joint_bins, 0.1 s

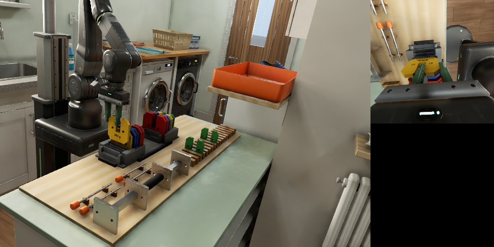R joints 10 10 118 0 52 -100, 319 -114 164, -1 0 -100, -100 0 1, 37. Torso joints 517. Base. Camera 1011 -914 573, -41 84 -35, 87 48 14

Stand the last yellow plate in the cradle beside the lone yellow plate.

128 130 129 128 125 128 64 128 128 128 128
